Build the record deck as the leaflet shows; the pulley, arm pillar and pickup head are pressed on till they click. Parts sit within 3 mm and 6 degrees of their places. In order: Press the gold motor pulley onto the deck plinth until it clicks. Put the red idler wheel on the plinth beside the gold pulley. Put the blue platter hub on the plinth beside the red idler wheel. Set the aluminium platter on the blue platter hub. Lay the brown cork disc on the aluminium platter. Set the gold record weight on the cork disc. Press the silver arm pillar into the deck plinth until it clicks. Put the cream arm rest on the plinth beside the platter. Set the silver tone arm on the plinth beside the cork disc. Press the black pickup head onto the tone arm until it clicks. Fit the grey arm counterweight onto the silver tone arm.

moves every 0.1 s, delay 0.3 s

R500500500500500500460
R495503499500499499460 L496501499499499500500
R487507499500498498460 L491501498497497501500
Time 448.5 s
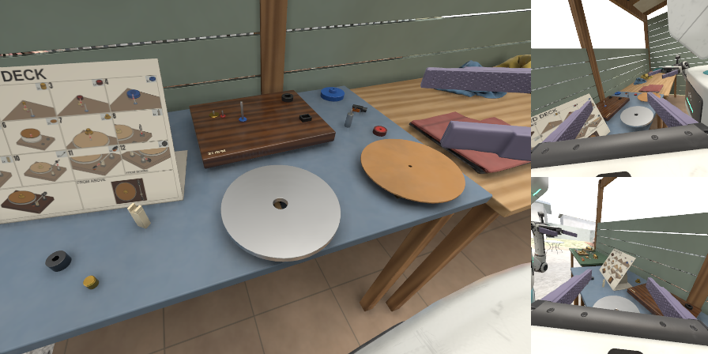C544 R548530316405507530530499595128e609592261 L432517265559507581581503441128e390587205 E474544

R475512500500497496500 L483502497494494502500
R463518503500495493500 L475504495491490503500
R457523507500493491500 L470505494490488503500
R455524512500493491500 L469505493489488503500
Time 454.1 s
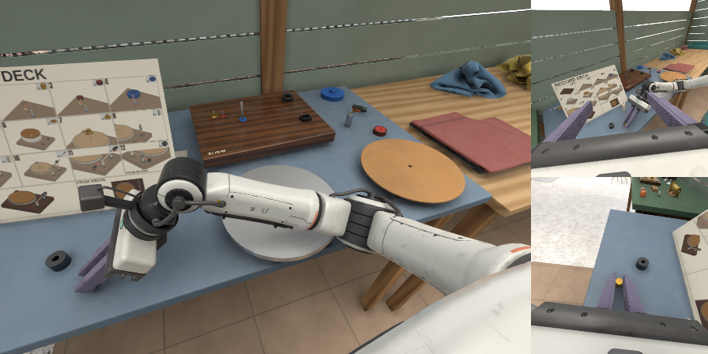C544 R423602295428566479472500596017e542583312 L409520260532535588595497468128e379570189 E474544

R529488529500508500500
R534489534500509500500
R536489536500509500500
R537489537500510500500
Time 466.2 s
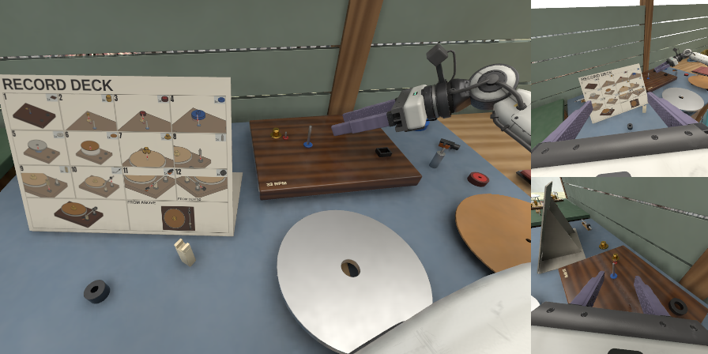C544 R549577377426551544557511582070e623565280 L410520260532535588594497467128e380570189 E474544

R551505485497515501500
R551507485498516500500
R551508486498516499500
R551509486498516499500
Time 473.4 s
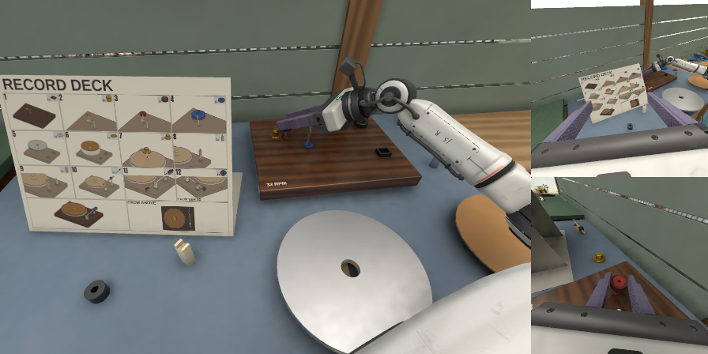C544 R512584392427549548555500584039e605571302 L410520260532535588595497467128e380570189 E474544

R500507500
R500509500
R500511500
R500509500
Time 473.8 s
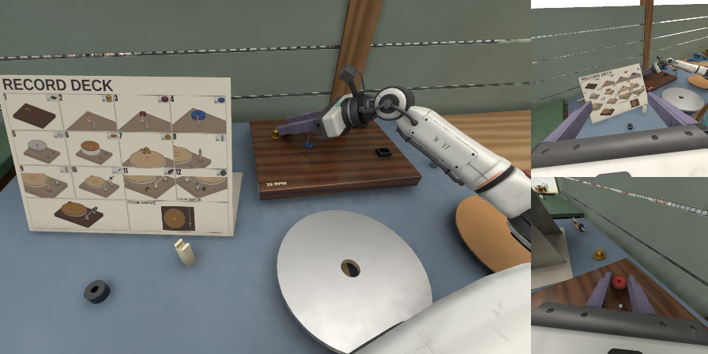C544 R512587392427549548555500584039e605572301 L410520260532535588594497467128e380570189 E474544

R500505499
hold
hold
R501501500500500499515
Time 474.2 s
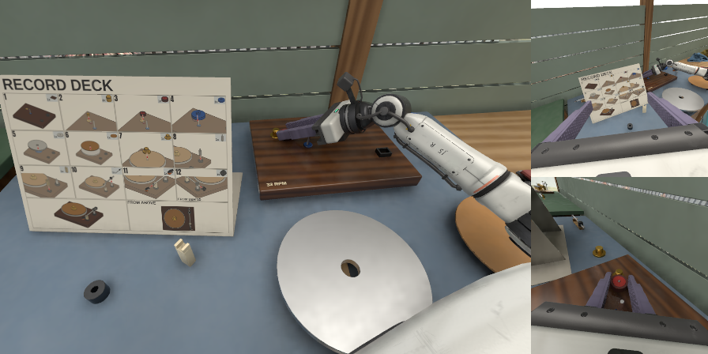C544 R512590392427549548555500584039e605573300 L410520260532535588594497467128e380571189 E474544

hold
hold
hold
hold
hold
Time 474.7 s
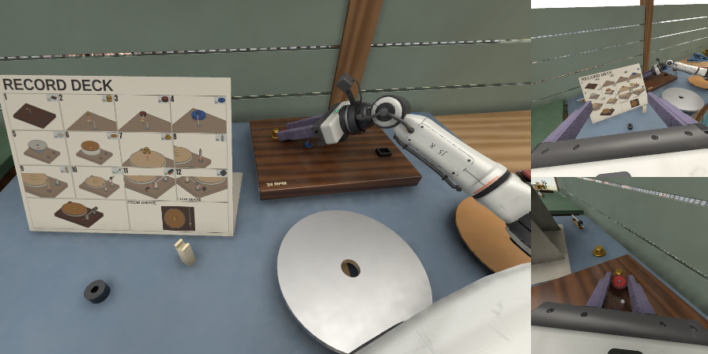C544 R512590392427549548555499583039e605573300 L410520260532535588595497467128e380571189 E474544

hold
hold
hold
R501491499e500500500
R504482500500500500506
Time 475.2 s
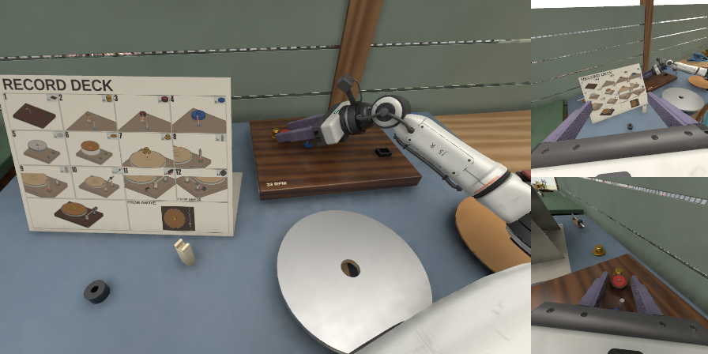C544 R512591392427549548555500583054e605573300 L410520260532535588594497467128e380571189 E474544

R513474506500503500500
R524472513499507500500
R535479522499511500500
R542489529499513500500
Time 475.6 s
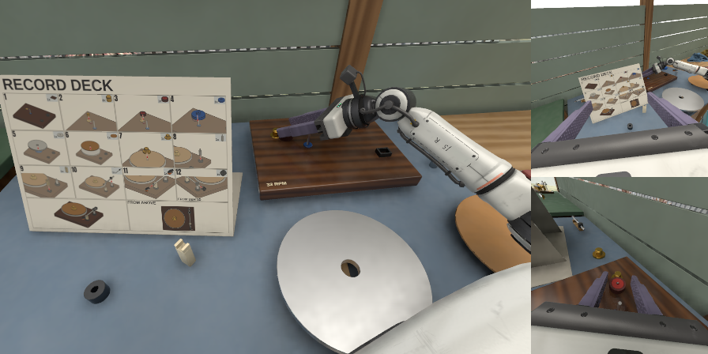C544 R515584393428549549557500582054e606571301 L410520260532535588595497467128e380570189 E474544

R546496532499514500500
R547499531499515499500
R547501529499515499500
R548500527499515499500
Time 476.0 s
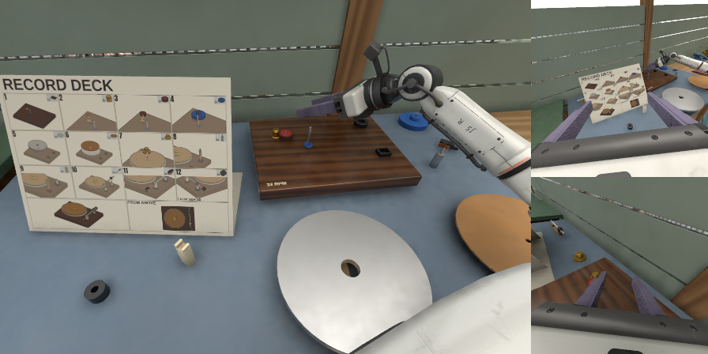C544 R533578404438550561571501571060e610565301 L410520260532535588595497467128e380571189 E474544

R550500524499516499500
R552500522499516499500
R553501519499516499500
R553501516499516499500e504496498
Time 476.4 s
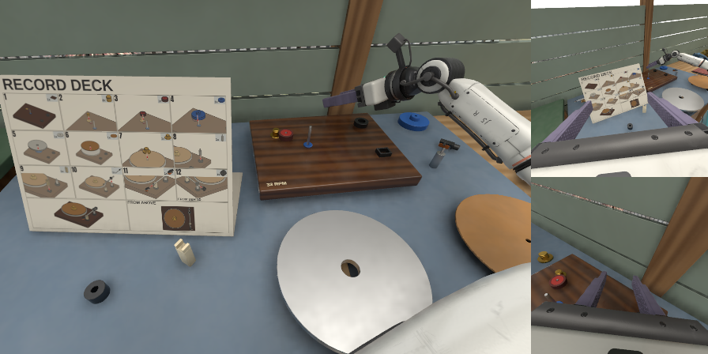C544 R554578416455552572585501553060e612562300 L410520260532535588594497467128e380571189 E474544

R554500513499515500500
R554500511499515500500
R555500508498516499500
R555501505498516499500
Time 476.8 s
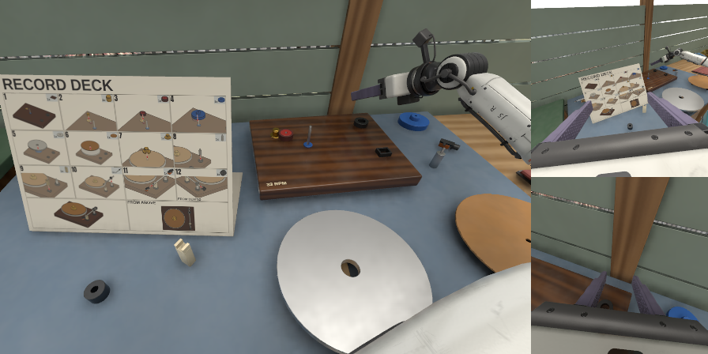C544 R578578423472554580595502532060e614559299 L410520260532535588595497467128e379570189 E474544

R556501502499515499500
R555503500499514499500
R552509499499514499500
R547515500499513499500
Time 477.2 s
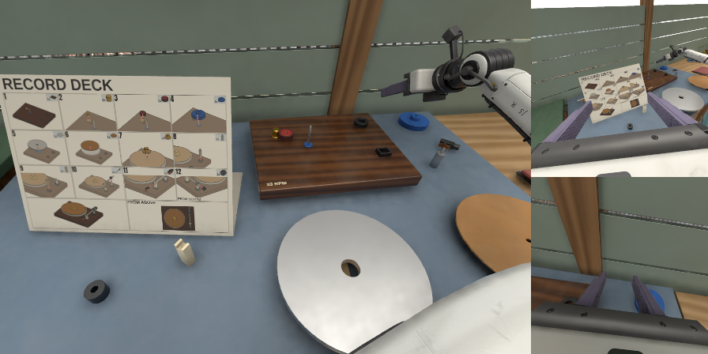C544 R602578426492556583600501509060e617555297 L410520260532535588594497467128e379570189 E474544

R531523500499508499500
R513527501500504499500
R504523502
R501515503
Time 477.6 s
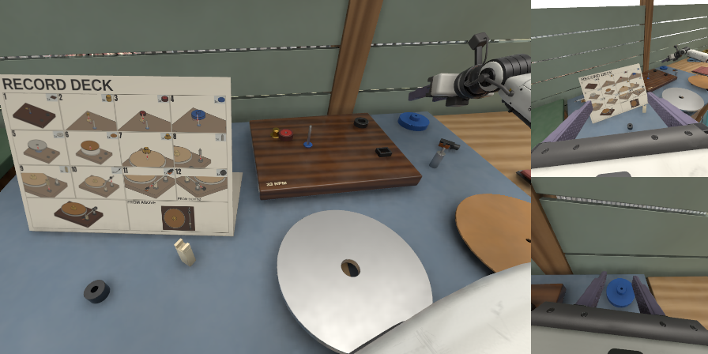C544 R621584426506557582600501492060e618555296 L410520260532535588594497467128e379570189 E474544

R500506503
hold
R500500500
hold
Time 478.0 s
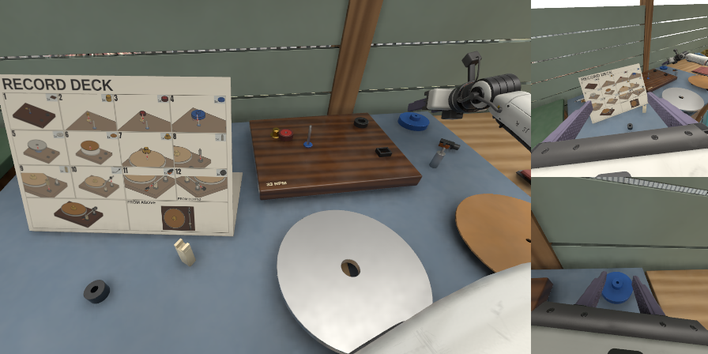C544 R622592427508557582600500490060e616558296 L410520260532535588594497467128e379570189 E474544

hold
R500508503499500500500
R500516507
R499517508
R500513506
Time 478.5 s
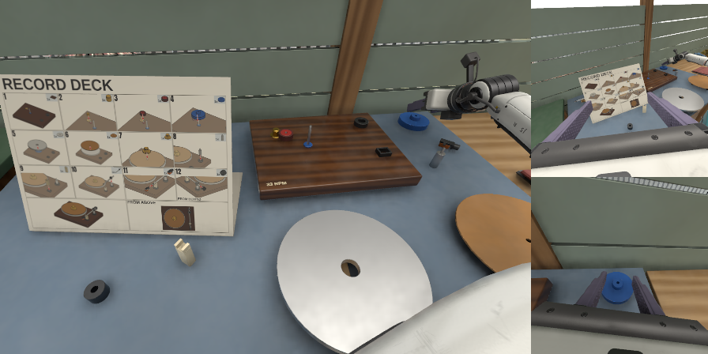C544 R622593427508557582600500490060e616559297 L410520260532535588595497467128e379570189 E474544

R500507503
hold
hold
R500500500500500501460
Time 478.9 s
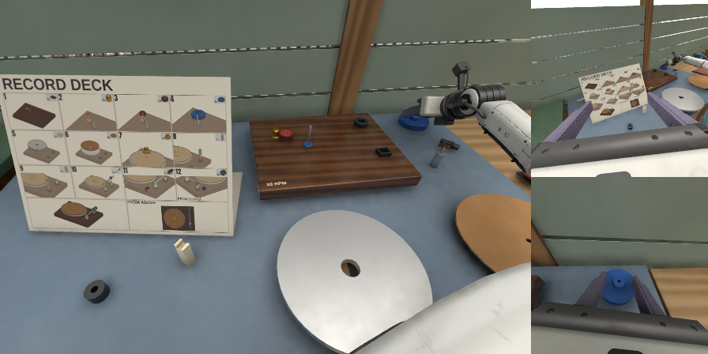C544 R622599430508558581600500490060e612562300 L410520260532535588595497467128e379570189 E474544

R500500500500500501460
R500500500500500500460
R500500500500500500460
R500500500500500500470
hold
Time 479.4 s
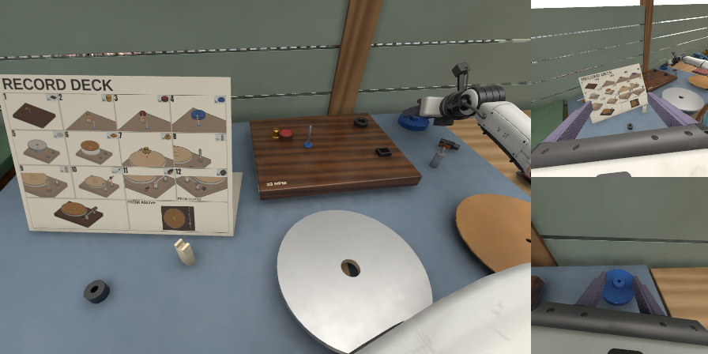C544 R622599430508558581600501490041e612562300 L410520260532535588595497467128e379570189 E474544

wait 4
R499492500
R497482499
R489471495500498500500
R478466490500496500500
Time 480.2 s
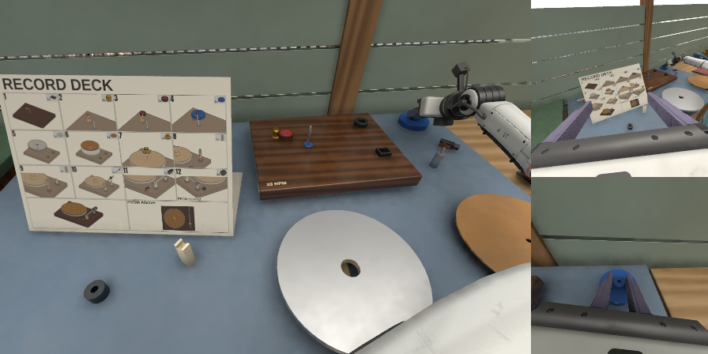C544 R622598430508558581600500490029e612562300 L410520260532535588595497467128e379570189 E474544

R467470484500494500500e514487489
R459477481500492500500e515485486
R455483479500492500500e514485486
R453486478500492501500e511488488
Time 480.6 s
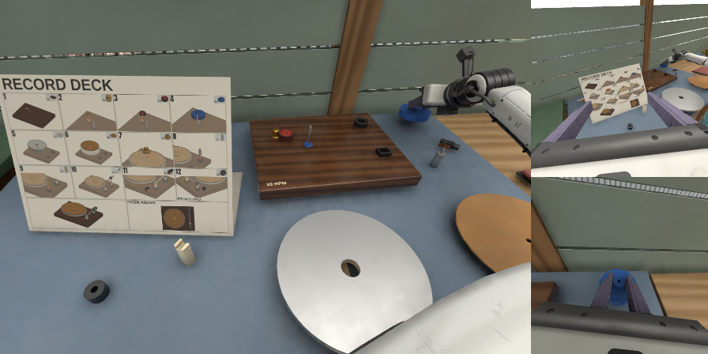C544 R615586427505558582600500494029e617556296 L410520260532535588595497467128e379570189 E474544

R452489477499491501500e507494491
R452490477499491500500
R453490478500491500500
R453490478500491501500
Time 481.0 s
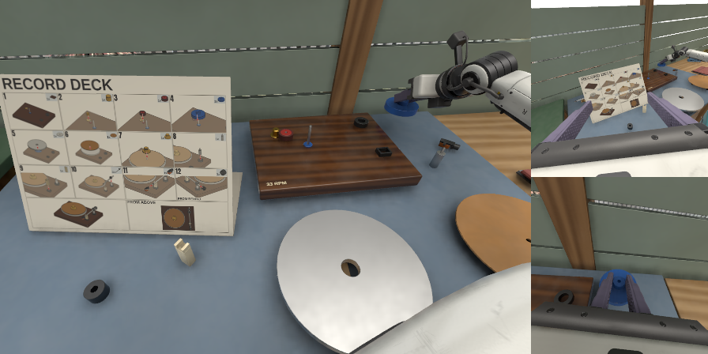C544 R598579419497558582600500504029e621551292 L410520260532535588595497467128e379570189 E474544

R453490478500491501500
R453491477500492500500
R453491477500492500500
R452490478500491501500e500485505
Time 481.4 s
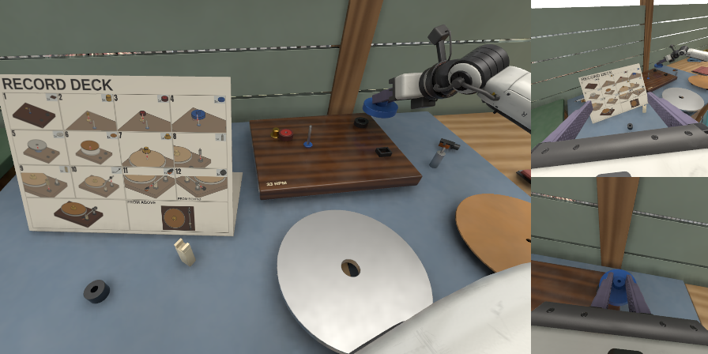C544 R575574407484558580598501519029e622551290 L410520260531535588595497467128e379570189 E474544

R453490478500491501500e497488508
R453490477500491500500e491506512
R454490478500492500500e486520515
R456491479500492501500
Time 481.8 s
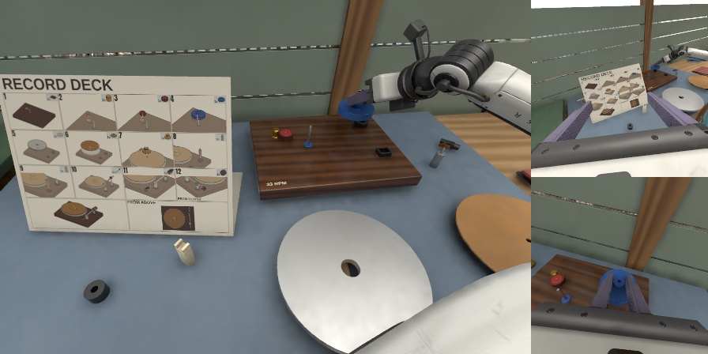C544 R554571397475558578595501531029e622547293 L410520260532535588594497467128e380571189 E474544

R462494482500493501500
R470498485500494500500
R482503491
R492508496
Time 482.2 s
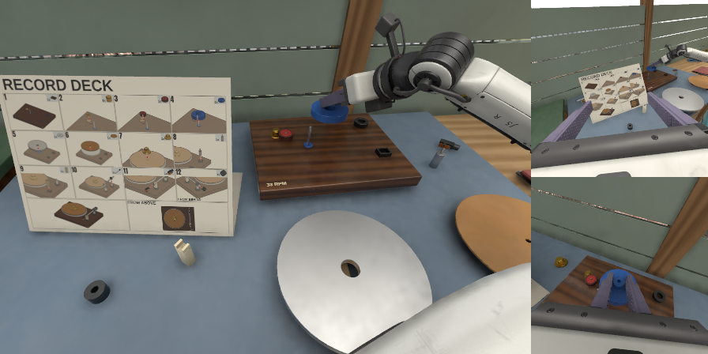C544 R534567388465558574591501542029e615556299 L410520260531535588595497467128e380571189 E474544

R498506499500499501500
R500502500
R501499500500500500500
R500499500
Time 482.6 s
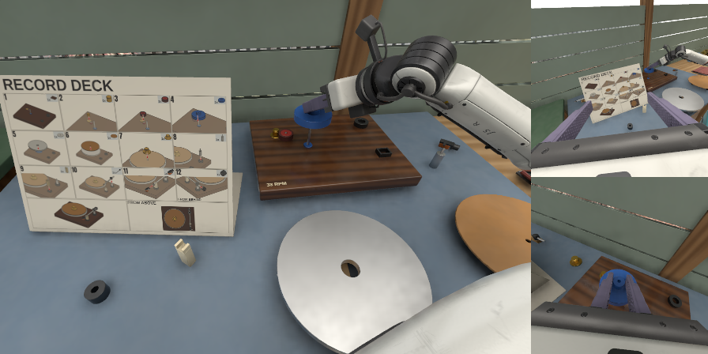C544 R527569384462558572589501546029e613558300 L410520260532535588595497467128e380571189 E474544

hold
hold
hold
R500504500
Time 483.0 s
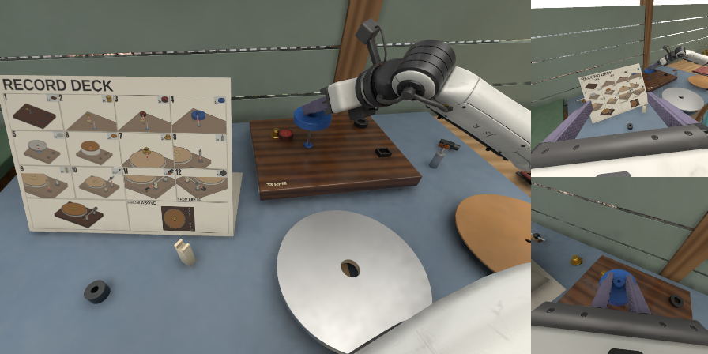C544 R528569384462558572589501546029e613558300 L410520260532535588595497467128e380571189 E474544

R500509500501500499500
R500509500
R500508500
R500506500
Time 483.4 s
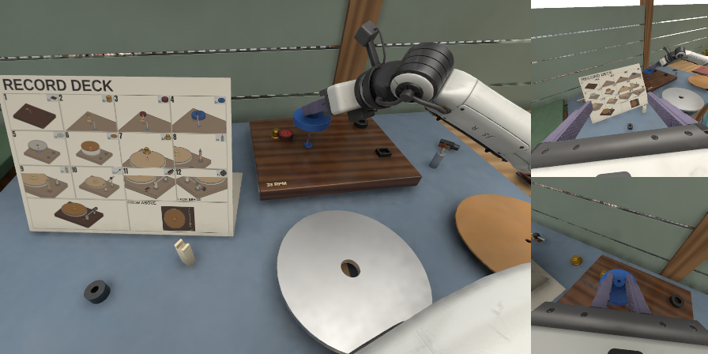C544 R527571384462558573589500546029e613559300 L410520260532535588594497467128e380571189 E474544

R500506500
hold
hold
hold
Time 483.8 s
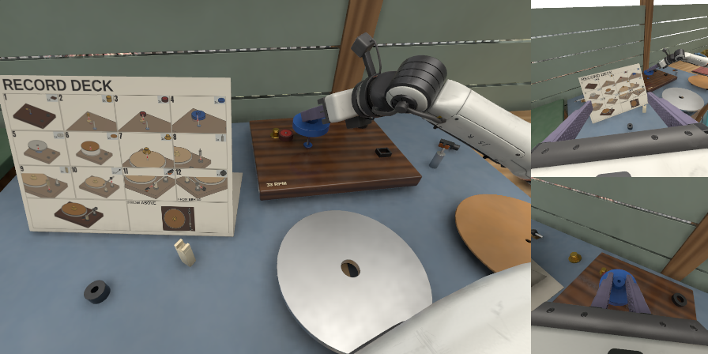C544 R527574384462558573589500546029e614559299 L410520260532535588595497467128e380571189 E474544

R500508500
R500516500
R500522500
R500524500
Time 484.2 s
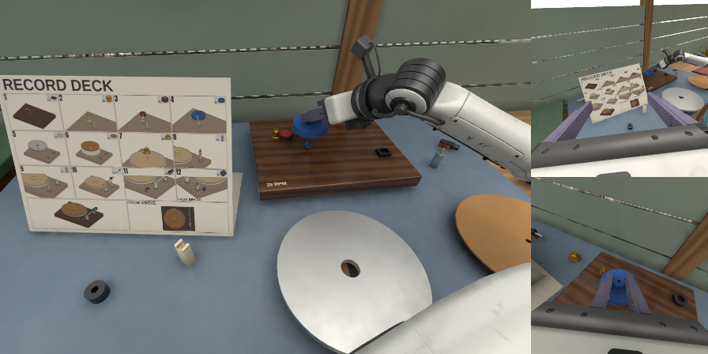C544 R527575384463558573589500546029e614560299 L410520260532535588595497467128e380571189 E474544

R500521500
R500514500
R500506500
hold
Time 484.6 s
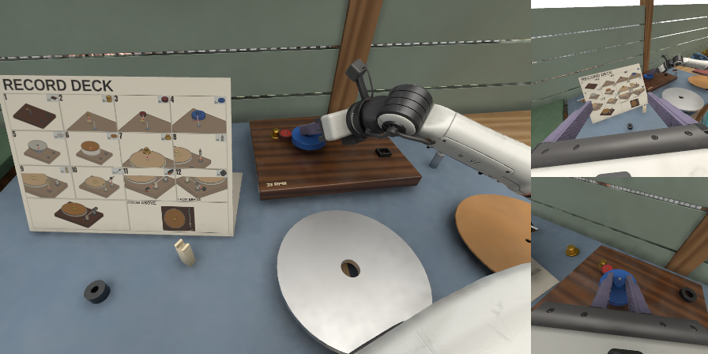C544 R527585384463557573589500546029e615562296 L410520260532535588594497467128e380571189 E474544

hold
R500501500500500500515
hold
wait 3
R500500500
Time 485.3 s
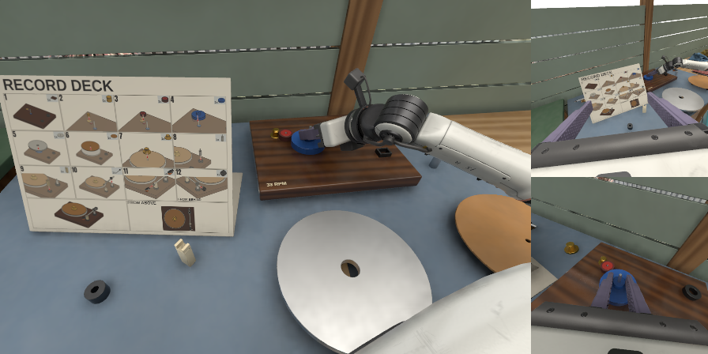C544 R527586385462557573589500546029e615563296 L410520260532535588595497467128e380571189 E474544

hold
hold
R501491499
R502483496500500499500
R503479488498497497500
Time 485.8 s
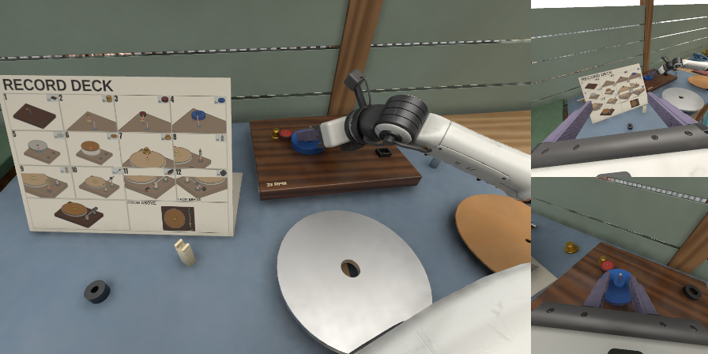C544 R527587384462557573589500546044e615563296 L410520260532535588594497467128e380571189 E474544

R504481480495495494540
R504490473493492492540
R505500469492490490540
R506505467491489490540
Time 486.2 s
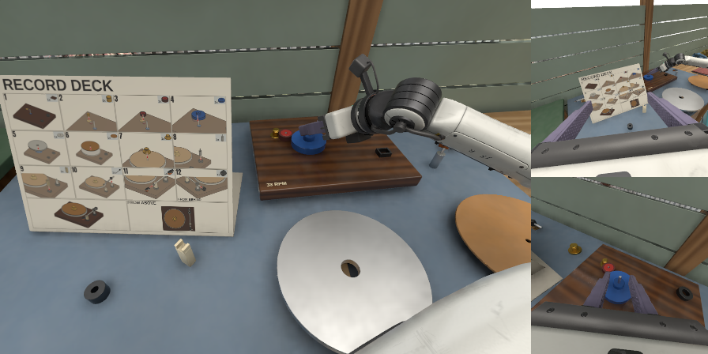C544 R529579379463562569587497549044e617556296 L410520260532535588595497467128e380571189 E474544

R505506466491489490540
R505508466491489489540
R505508467491489489539
R506507468491490489500
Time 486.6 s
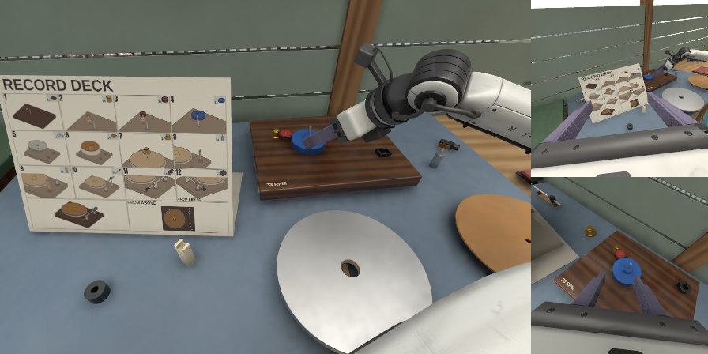C544 R531580365463575555577492563084e621545294 L410520260532535588595497467128e380571189 E474544

R506507467490490489500
R506508467490489489500
R507508467491489489500
R507507467491490489500
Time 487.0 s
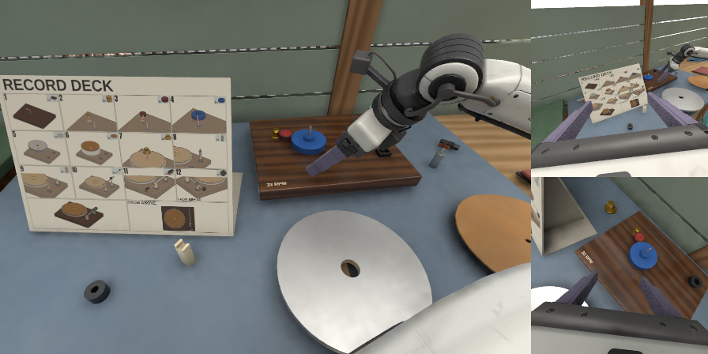C544 R533583352468586541566489574110e621544295 L410520260532535588594497467128e380571189 E474544

R507506467491490489500
R507506468491489489500
R507506468491489489500e489506512
R507506468491490489500e490499512
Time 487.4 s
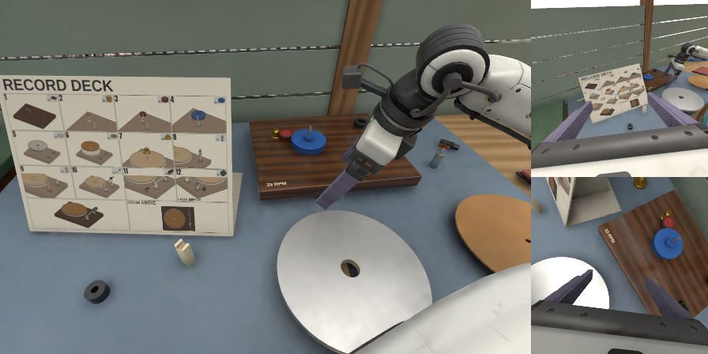C544 R536586336479595522550491586123e617549300 L410520260532535588595497467128e380571189 E474544

R507506470491491490500e493496510
R506506474492492492500e493496508
R505506479494493493500e496497506
R503507487496496495500e498497504
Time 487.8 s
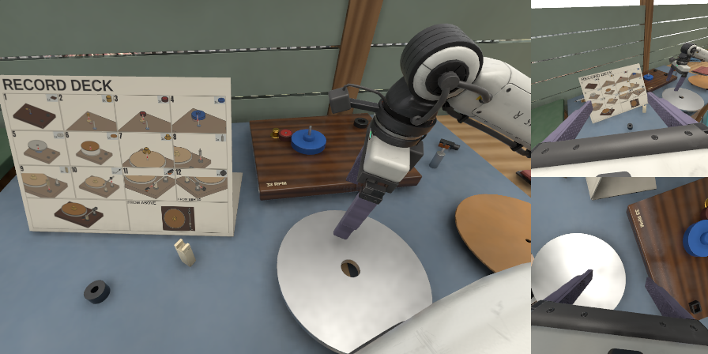C544 R539588322493600507534496594123e613549304 L410520260531535588595497468128e379570189 E474544

R501508493498498498500e501498500
R501505497
R500502499499500500500
hold
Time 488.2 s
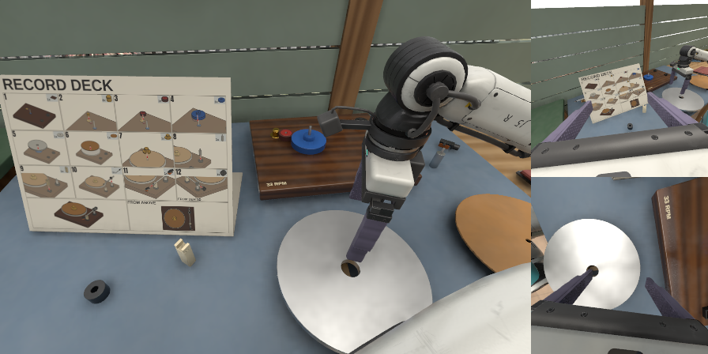C544 R541591316500600501527499596123e611548306 L410520260532535588595497467128e380570189 E474544

R500500501
hold
hold
hold
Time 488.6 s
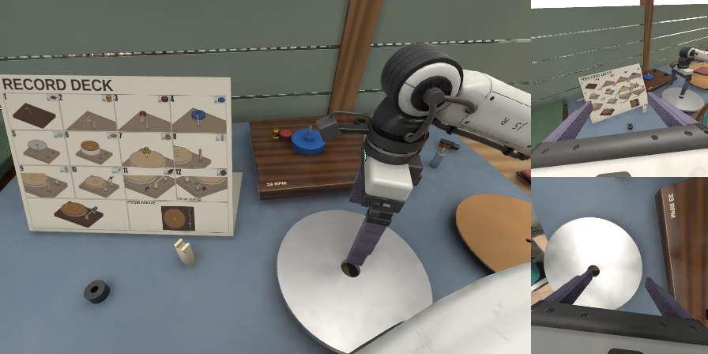C544 R541592315500600500527500596123e611548306 L410520260532535588595497467128e379570189 E474544

R499506500
R499511500
R500513500
R500513500501500500500
R500512500
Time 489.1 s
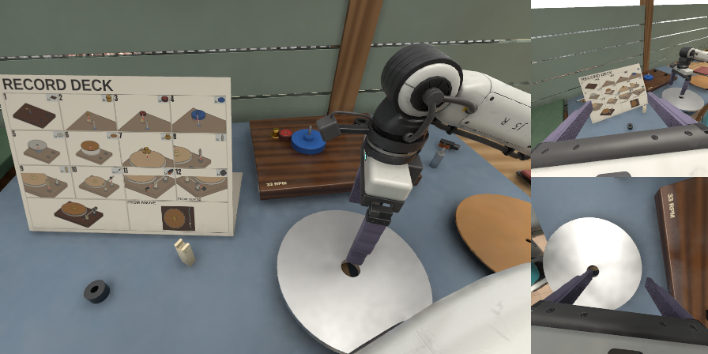C544 R541594316500600500527500596123e612549305 L410520260532535588595497467128e379570189 E474544

R500510500
hold
hold
hold
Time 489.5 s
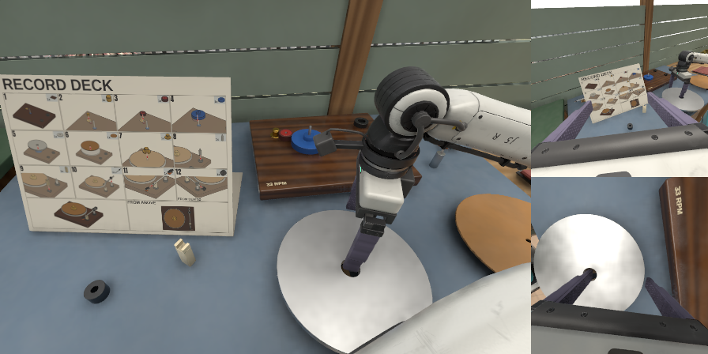C544 R541599316500600500527500596123e613549304 L410520260532535588594497467128e379570189 E474544

R500500500500500500460
R500500500500500500460
R500500500500500500460
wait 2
R500500501500500500490
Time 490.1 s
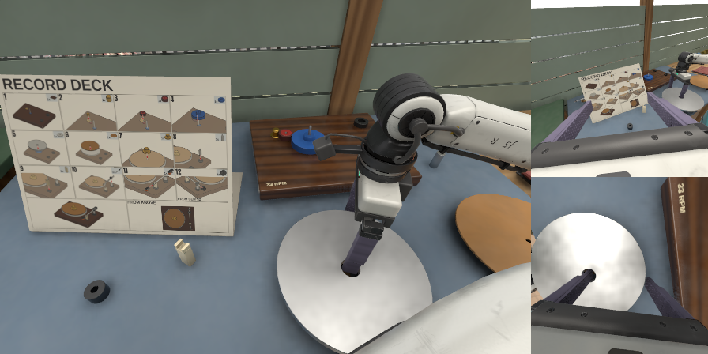C544 R541600316500600500527499596123e613549304 L410520260532535588595497467128e379570189 E474544

R500500501500500500490
R500500501500500500490
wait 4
R500492501
R500482501
R499468499
R498454499e491486512
R496452505497503501500e491481512 Le500500499
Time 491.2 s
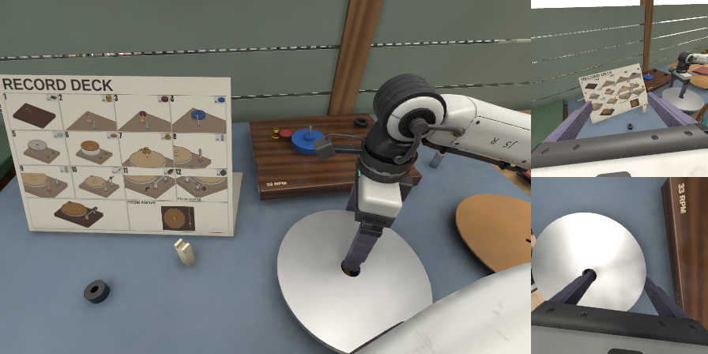C544 R541598316501600503527497596114e612549304 L410520260532535588595497467128e379570189 E474544

R494459511498506501500e487482515
R491472519498510501500e486485514
R489482525498513501500e487486512
R488489528498514502500e490487509
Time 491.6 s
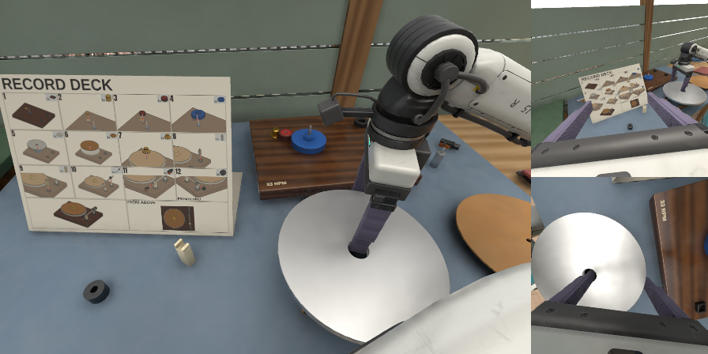C544 R540582317501600502529498596114e607543310 L409520260531535588595497468128e379570189 E474544

R489492528497514502500e491487508
R491493528498514502500e493488507
R492493527498513502500e495488504 Le501500499
R494493526498513503500e495488503
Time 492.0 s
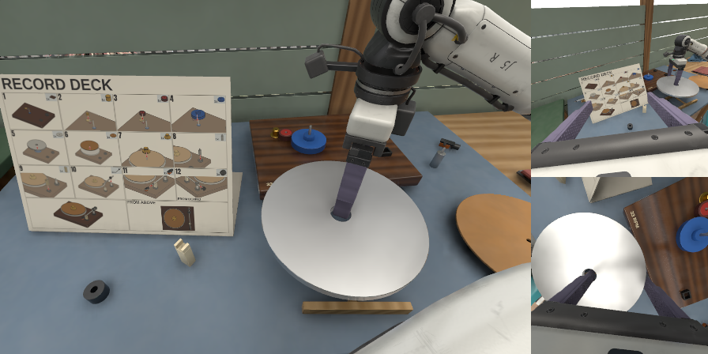C544 R536576329502600502547497588114e602537315 L410520260531535588595497468128e379570189 E474544

R496492527498514503500e495490503
R498492527498514503500e495493503
R500492526498513502500
R502492526499513502500
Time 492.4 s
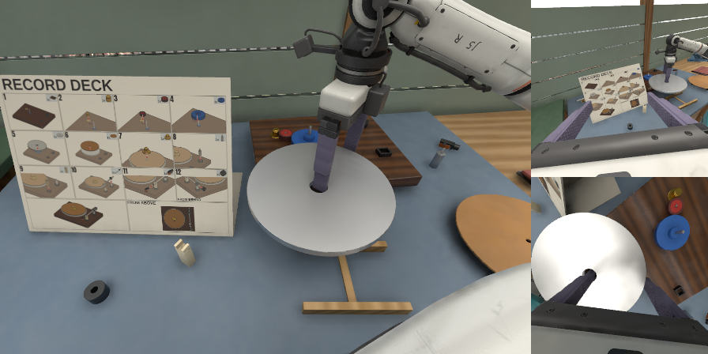C544 R533576341502600502565497576114e599533317 L410520260531535588595497467128e379570188 E474544

R502493526499513503500e496495502
R504493526499514503500e497492501
R506492526498514503500e495492502
R507491526499513503500
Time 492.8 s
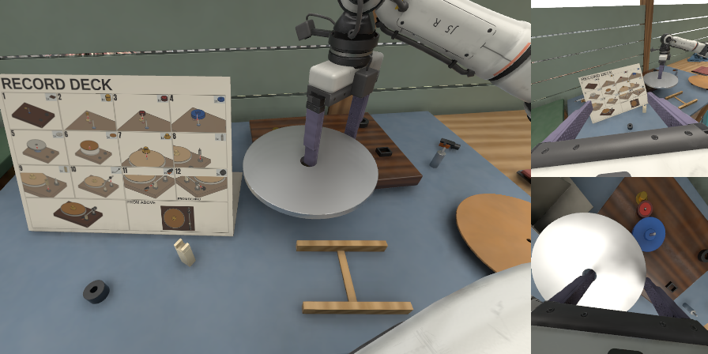C544 R534574354503600502580497560114e595531319 L410520260531535588595497467128e379570188 E474544

R508491525499513503500
R509492525499513503500
R511493525500514503500
R513492525500514503500
